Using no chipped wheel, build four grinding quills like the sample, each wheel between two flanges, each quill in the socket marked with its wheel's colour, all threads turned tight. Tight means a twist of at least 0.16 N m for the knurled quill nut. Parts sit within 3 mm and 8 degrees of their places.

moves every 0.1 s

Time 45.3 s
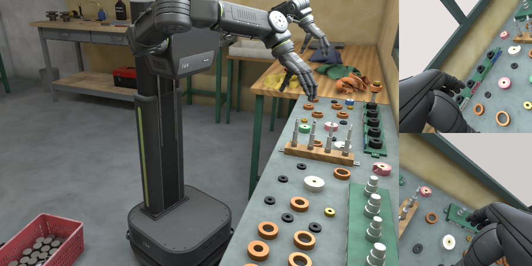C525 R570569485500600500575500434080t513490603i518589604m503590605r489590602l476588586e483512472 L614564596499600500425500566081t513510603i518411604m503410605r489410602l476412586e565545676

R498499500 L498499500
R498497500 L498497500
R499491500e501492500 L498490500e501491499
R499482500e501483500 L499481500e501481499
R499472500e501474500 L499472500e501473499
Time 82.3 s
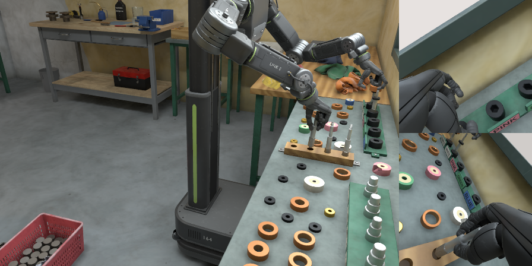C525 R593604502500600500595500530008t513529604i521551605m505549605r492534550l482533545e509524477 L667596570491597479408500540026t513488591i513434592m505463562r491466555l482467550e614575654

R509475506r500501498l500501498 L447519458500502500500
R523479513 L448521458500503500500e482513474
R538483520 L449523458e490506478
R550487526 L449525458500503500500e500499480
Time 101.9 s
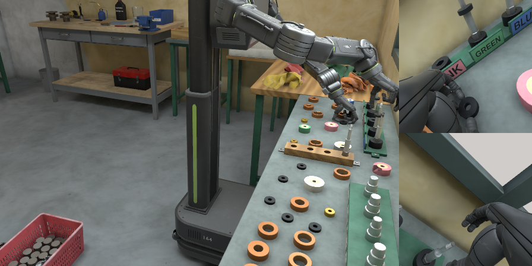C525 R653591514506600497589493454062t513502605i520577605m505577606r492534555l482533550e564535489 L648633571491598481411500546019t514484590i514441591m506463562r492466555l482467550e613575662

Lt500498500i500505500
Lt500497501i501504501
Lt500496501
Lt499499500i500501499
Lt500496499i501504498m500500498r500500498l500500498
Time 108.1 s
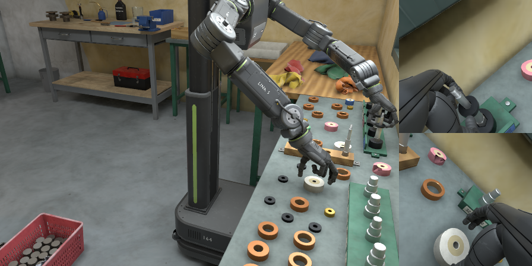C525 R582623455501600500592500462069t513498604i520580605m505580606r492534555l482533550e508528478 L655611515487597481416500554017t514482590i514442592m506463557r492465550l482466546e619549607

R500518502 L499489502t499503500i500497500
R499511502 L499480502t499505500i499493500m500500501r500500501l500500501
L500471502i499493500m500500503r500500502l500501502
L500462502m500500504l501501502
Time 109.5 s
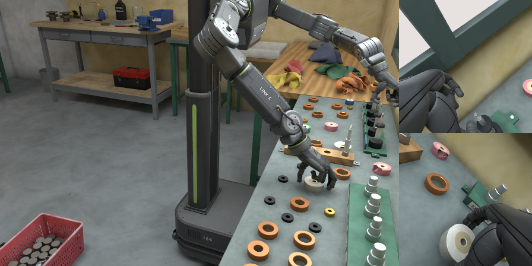C525 R582627455501600500592500462069t513498604i520580605m505580606r492534555l482533550e510531478 L655592515487597481416500554026t513487591i513434592m506463562r492466555l482467550e625542611

Rt500509500i500492500m500492500
Rt500512500i500488500m500489500
Rt500503500i500499500m500499499
Rt500512500i500495500m500495499r500500499l500500499
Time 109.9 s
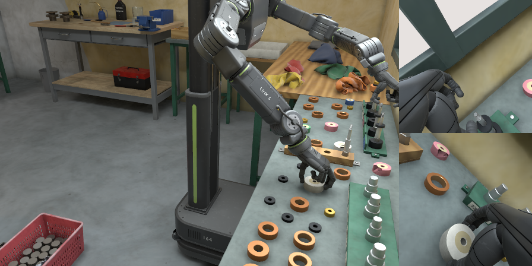C525 R582627455500600500592500462054t513506604i520573606m505573605r492534555l482533550e510531478 L655592515487597481416500554026t513487591i513434592m506463562r492466555l482467550e625542611

Rt501521497i499491499m500492498r500500497l500500498
Rt502529495i499486499m500486498 L500499503
R500493502t502526495i499486499l501500498 L501498511500499500500e506498508
R501485503t502527494i499484498m500485497r500500498l501501498 L504498521501499499500e511499518
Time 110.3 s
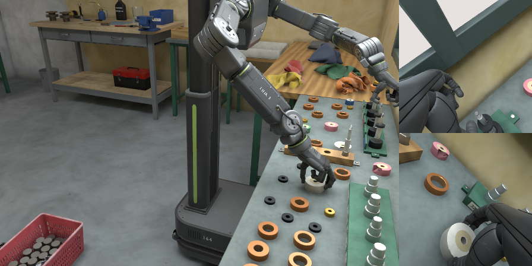C525 R582627455500600500592500462048t513510605i520571605m505571605r492534553l483533548e510530478 L655592516487597481416500554026t513487591i513434592m506463562r492466555l482467550e625542612

R506475510r500500498 L507498537e519500532
R514467520t502525495i498485499m500487498r500500498l500500498 L510498551502499498500
R521459530t502523496i498487499m500489498r500500498l500500498 L511499562503499498500
R528454538t502520496i499489499m500490498r500500498 L512500568504498498500
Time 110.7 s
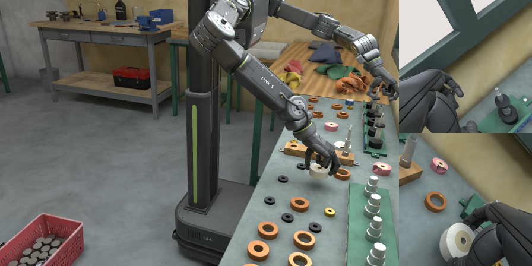C525 R587617460500600500592500462048t513510605i520571606m505571605r492534550l482533545e507527478 L658591531490598483415500553026t513487591i513434592m506463562r492466555l482467550e632543625

R531452541t502518497i499490499m500491499r500500498l500500498 L513501570504498498500e516499561
R534452544t501517497i499491499m500492499r500501498l500501498 L513502570504498498500e513496560
R535452544t501516498 L513504571504499498500
R535454546e518497495 L514505571504499498500
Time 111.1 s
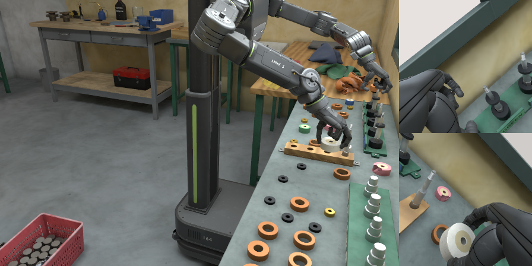C525 R597602474500600500592500462049t513509604i520571605m505571605r492535548l482534543e507525478 L662592553493599486414501551026t513487591i513434592m506463562r492466555l482467550e636542645

R536456547t501518498r499501499l500501500e525498495 L514507571504499498500
R537458548e532501495 L514508571504499498500
R539464551t501520497i499490499m500491498 L513509571504499498500
R540472553t502521496i499489499r500501499 L513511571504498498500
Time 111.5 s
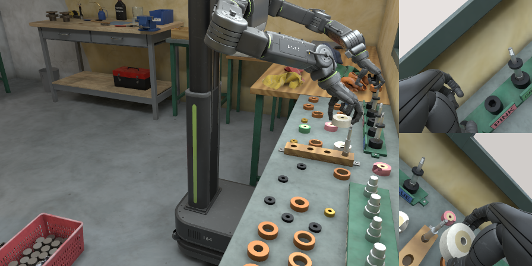C525 R609590489500600500592500462048t513509605i520571605m505571605r491536547l482535543e516525476 L666595575495599490413501550026t513487591i513434592m506463562r492466555l482467550e635541664

R543480555500500500500t502522496m500490498 L513512570504498498500
R543487556 L513514569504498498500
R543493556e564512507 L513517568504499498500e484492547
R541497553t501521496e562511511 L513519567504499498500e483491543
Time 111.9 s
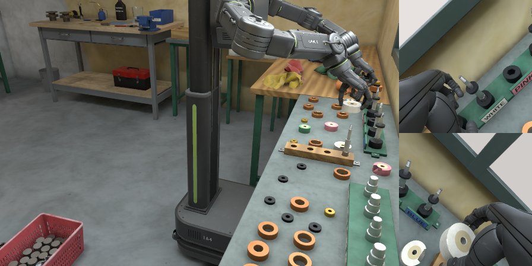C525 R622586506500600500592500462048t513510605i520571605m505570605r491536547l482535543e533529477 L671600597497600494412501548026t513487591i513434592m506463562r492466555l482467550e630540681

R534499544t501520497m500491498 L512524566504499499500
R525500534t501519497i499490499 L512528564504498499500
R514500521m500492499 L511532559504498498500
Rt501518498i499491500 L509533554
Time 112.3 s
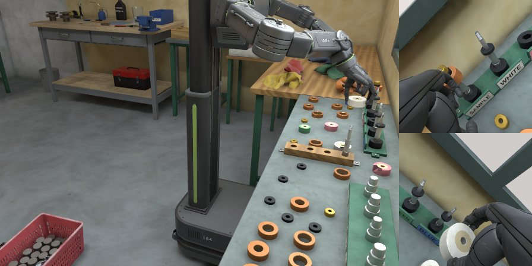C525 R630586517500600500592500462048t513510604i520571605m505571605r491536547l482535543e547531480 L674609617499600498411500547026t513487591i513434592m506463562r492466555l482467550e624538692

Rt501517498 L507528544503499498500
R500499501 L505521533
Rt501518497i499490499 L503513520
Rt501521497i499489499m500491498
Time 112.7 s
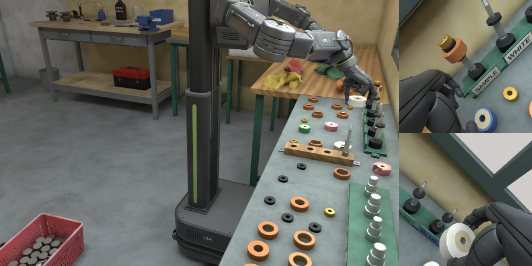C525 R631586517500600500592500462048t513509605i520571606m505571605r491536547l482535543e548531481 L676616627500600500411500546026t513487591i513434592m506463562r492466555l482467550e620539697

Rt502522496i499488499m500490498
Rt502523496 L499500501
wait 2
Rt502522496
hold
R498499498t502521497i498489499 L498499499
hold
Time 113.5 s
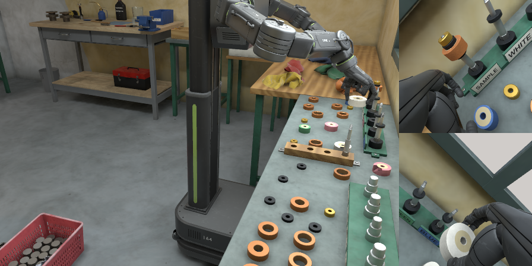C525 R631586517500600500592500462048t513510605i520571606m505570605r491536547l482535543e548531481 L676616628500600500411500546026t513487591i513434592m506463562r492466555l482467550e620539697

Rt501520497m500491498
hold
Rt501519497i499490499
Rm500492499
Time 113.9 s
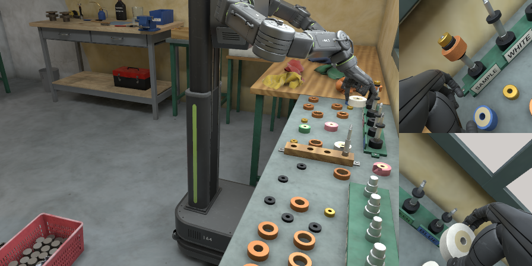C525 R631586517500600500592500462048t513509605i520571605m505570605r491536547l482535543e548531481 L676616627500600500411500546026t513487591i513434592m506463562r492466555l482467550e620539697

hold
R500499501
R505498507500498500500
R511496516500496500500
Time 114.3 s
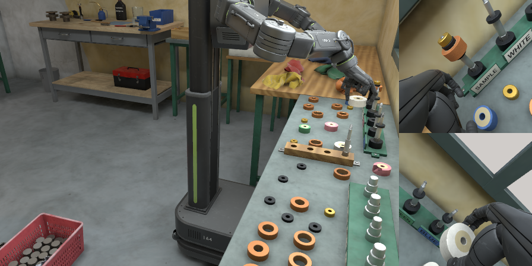C525 R631586518500600500593500463048t513510605i520571605m505571605r491536547l482535543e548531481 L676616627500600500411500546026t513487591i513434592m506463562r492466555l482467550e620539697

R521494528500493500500
R530492539500491500500
R537492548500489500500e548501523
R541492553500488500500e552498528
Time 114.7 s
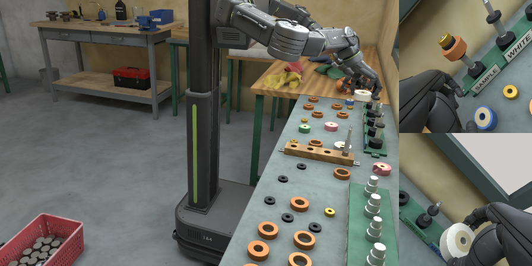C525 R641584530499600500596501472048t513510605i520571605m505571605r491536547l482535543e559532486 L676616627500600500411500546026t513487591i513434592m506463562r492466555l482467550e620539697

R543494555500488500500
R543495556500488499500 L499499500
R543498556500487499500
R543500556500487499500
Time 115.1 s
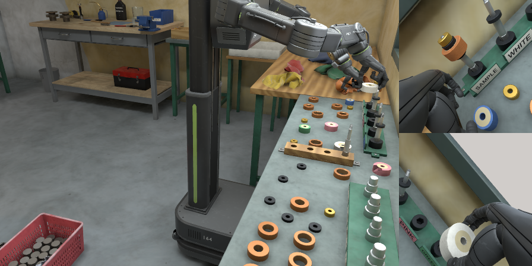C525 R655583547499600500599501485048t513510605i520571605m505571605r491536547l482535543e575532497 L676616628500600500411500546026t513487591i513434592m506463562r492466555l482467550e620539697

R543503556500487499500e544502548
R543505556500488499500
R543507556500488499500
R543508555501488499500
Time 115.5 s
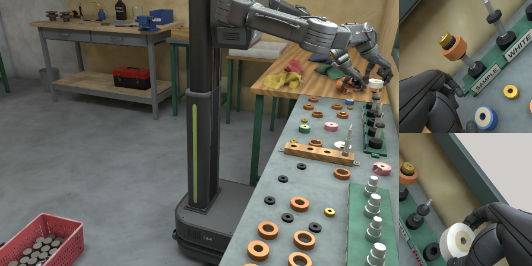C525 R668585565499600499600501498048t513510605i520571605m505571605r491536547l482535543e588533512 L676616628500600500411500546026t513487591i513434592m506463562r492466555l482467550e620539697

R541510553501488499500
R538511549501488499500
R531510540500490499500
R523508530500493499500
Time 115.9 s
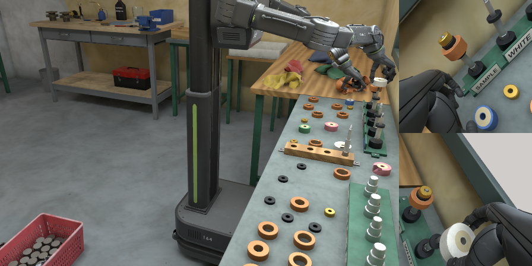C525 R680589581499600500599501511048t513510605i520571605m505571605r491536547l482535543e596535532 L676616628500600500411500546026t513487591i513434592m506463562r492466555l482467550e620539697

R513505518
hold
hold
hold
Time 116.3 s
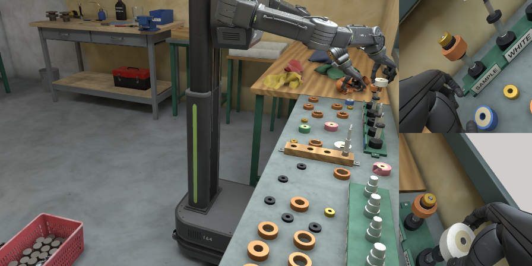C525 R683590584499600500599501513048t513510605i520571605m505571605r491536547l482535543e597536539 L676616628500600500411500546026t513487591i513434592m506463562r492466555l482467550e620539697

R498499499500500499500
hold
Rt500520497m500491498
hold
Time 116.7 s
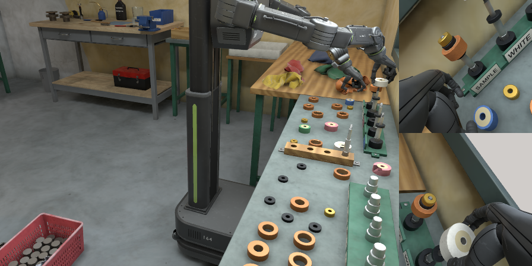C525 R683590584500600500599500513048t512510605i520571605m505571605r491536547l482535543e597536539 L676616628500600500411500546026t513487591i513434592m506463562r492466555l482467550e620539697

hold
hold
hold
R498498499
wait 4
Lt501501503i500497504m499500504
Lt502507510i501490511m499496519
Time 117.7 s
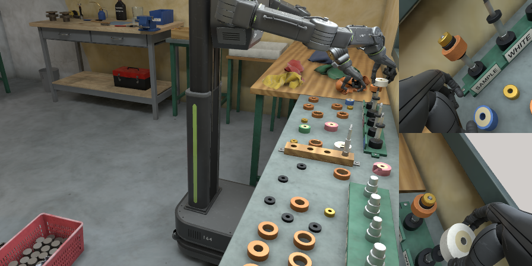C525 R683590584500600500599500513048t512510604i520571605m505571605r491536547l482535543e597536538 L676616628500600500411500546027t513488591i513434592m505464563r492466555l482467550e620539697

Lt502515513i502482512m499476537
Lt501520510i504481508m500456538
Rt502519497 Lt500516504i505490503m499455524
Lt498508500i505498501m502466507
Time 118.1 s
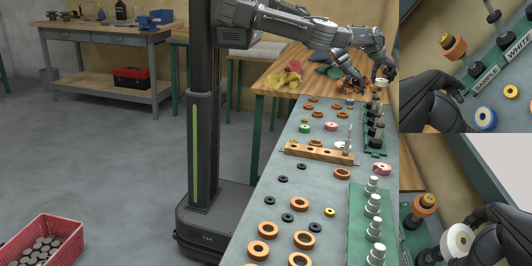C525 R683590584500600500599500513048t512510604i520571605m505571605r491536547l482535543e597536538 L676616628500600500411500546075t515507604i517412605m504427605r492466555l482467550e620539697

Lt498504499i503499500
hold
hold
Li500499500m500499500
R498500500 Lt500497501i500503501m500503500
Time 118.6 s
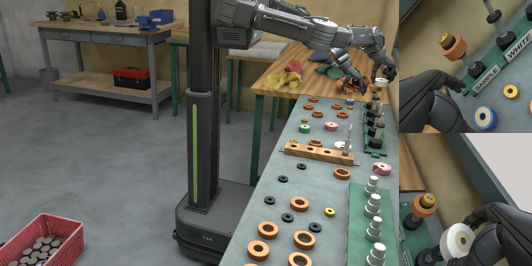C525 R683590584500600500599500513048t512510604i520571605m505571605r491536547l482535543e597536538 L676616628500600500411500546081t513511603i520411605m505411605r492466555l482467550e620539697

R498504499 Lt500492501i500508501m500509500
R497509499 Lt500489501i500512500m500512500
R497512499 Lt500489500m500512500
R497514499e501505506 Lt500489500m500510500
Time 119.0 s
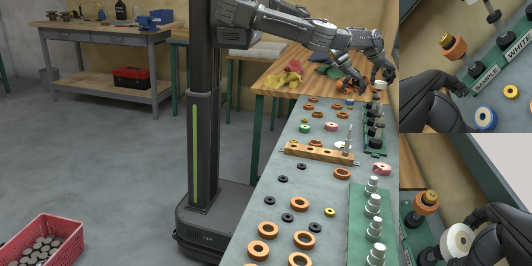C525 R683593584500600500599500513048t512510604i520571605m505571605r491536547l482535543e597537539 L676616628500600500411500546062t513499604i520425606m505424605r492466555l482467550e620539697

R498520499e499507508 Lt500495500m500505500
R498525499 Li500501500m500501500
R498526499 Lt500492500i500506501m500503500
R498523499 Lt500498500i500504500m500502500
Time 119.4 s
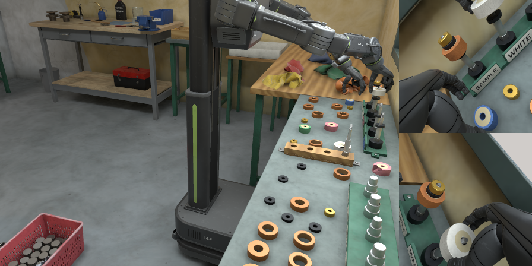C525 R683600584500600500599500513048t512510604i520571605m505571605r491536547l482535543e597540541 L676616628500600500411500546052t513492605i520427605m505428605r492466555l482467550e620539697

R498515500 Lt500492500i500505500m500504500
Lt500501500i500501500m500501500
Lm500499500
Lm500499500
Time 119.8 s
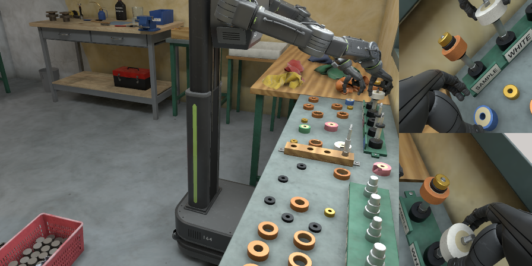C525 R682603584500600500599500513048t512510604i520571605m505571605r491536547l482535543e596542543 L676616628500600500411500546049t513491605i520429605m505429605r492466555l482467550e620539697

hold
Lt500501500
Rt502515498i499492500m500493499 L499500500
Rt501505500i500497500m500498500 L500508500
Rt500499500i500501500m500501500 L500516500
Ri500501500m500501500 L500523500
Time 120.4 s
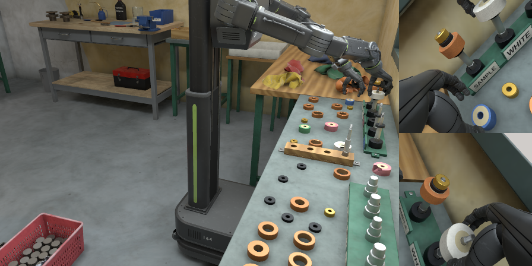C525 R682603584500600500599500513051t513508605i520572605m505572605r491536547l482535543e596542543 L676619628500600500411500546050t513492605i520429605m505429605r492466555l482467550e620540696

R498499499t500499500i500502500m500502500 L500526500
R498495499t500498500i500503500m500502500 L499524500
R498489499t500493500i500506500m500506500r500499501l500500501 L499519500
R498480499t500491500i500507500m500508500r500500503l500499503 L499512500
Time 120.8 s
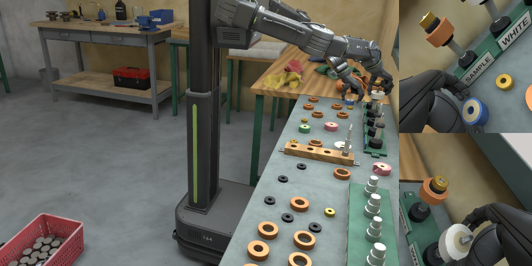C525 R682602584500600500599500513059t513504605i520576606m505576605r491536547l482535543e596542542 L677627628500600500411500546050t513492605i520429605m505429605r492466555l482467550e620544694

R498472500t500493500i500504500m500505500r500499504
R498469500t500497500r500497504l501498505
R498472500r500498505
R498480499l500500502
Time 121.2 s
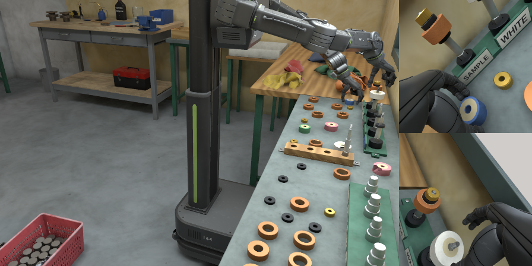C525 R682593584500600500599500513068t512499605i520579606m505579605r492533553l482533549e597538539 L677628628500600500411500546050t513492605i520429605m505429605r492466555l482467550e620545693

Rl500500502
Rr500500502
hold
hold
Rt500502500i500498500m500497500 Lt500497500i500502500m500503500
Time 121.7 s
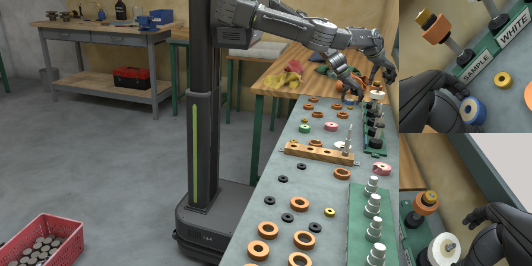C525 R682592584500600500599500513067t512499605i520579606m505579605r492533556l482533550e597537538 L677628628500600500411500546050t513492605i520429605m505429605r492466555l482467550e620545693

Rt500508500i500492500m500491500 Lt500492500i500508500m500508500
Rt500511500i500489500m500488500 Lt500488500i500512500m500512500
Rt500511500i500489500m500488500 Lt500496500i500502500m500502500
Rt500510500i500489500m500488500 Lt501488498i500505499m500505499r500500499l501499499
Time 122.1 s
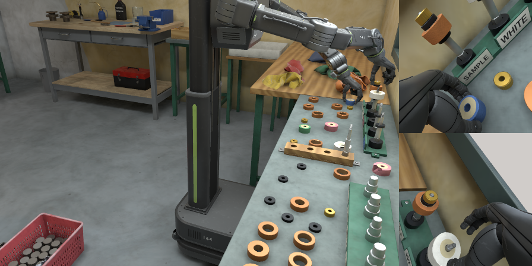C525 R682592584500600500599500513044t513510605i520567606m505567605r492533556l482533550e597537538 L677628628500600500411500546035t513484605i520436606m505437605r492466555l482467550e620545693

Rt500510500i500495500m500495500 Lt501479495i499509498m500508497r500500497l501500498
Rt500503500i500494500m500495500 Lt502474492i499513497m500512496
Rt500503500 Li499513497l500500498
Rm500498500 Lt502479494i499514497m500512497r500500498l500500498
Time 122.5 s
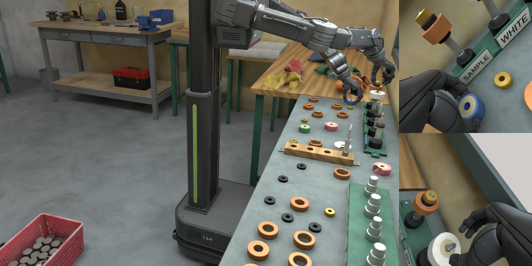C525 R682592584500600500599500513032t513516605i520561606m505560605r492533556l482533550e597537538 L677628628500600500411500546030t513480604i520437605m506439605r492466552l482467547e620545693

Rt501511498i499494499m500495499r500501498l500500499 Lt502484496i499512498m499510498r500500498
R498499498t500502500i500499500m500499500r500501500l501500500 L498498500r500500498l501499498
R493497492500501500500t500501500i500501500m500501500 L498492500t502483495i498511498m499509497r500500498e503494500
R486496482500503500500r500500501l500500501e495495476 L498485498t502483496i498510498m500507498r500500498l500499498
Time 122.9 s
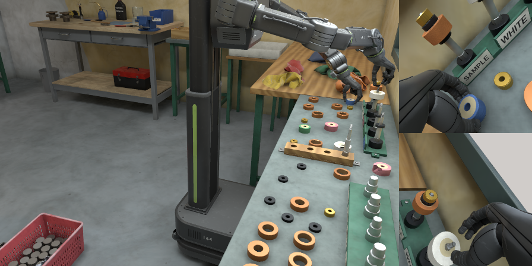C525 R682591583500600500599500513027t513520604i520559605m505559605r492534555l483533550e597537538 L677627628500600500411500546030t513482604i520438605m505440605r492466550l483466545e620545694

R476493468500505500500e489495458 L497474491t501484496i499509498r500500498l500500498
R468492456500507500500 L495464482500499500500i499509498r500499498l500500498
R461491447501508500500 L493455472l500499499
R457491442500509500500 L491449464500498500500t502483496i499510498
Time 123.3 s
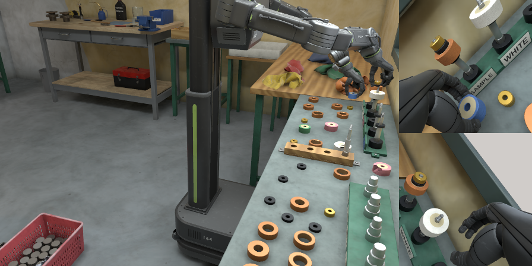C525 R673589570500600500600500505028t513519605i520560605m505560605r492534556l482533550e592536522 L676616622500600500411500545030t513482604i520438605m505440605r492465548l482466543e622541694

R455492440500510501500e464497441 L489447457500498500500t502480494m500508497r499499499
R455493440500510501500e462493445 L488449452500498500500t502478493i499512497m500510496l500499499
R455495439500510501500 L487455447500498500500t502477493i498513497
R455496439500510501500 L486461442500497500500t502476493r500499499e522497461
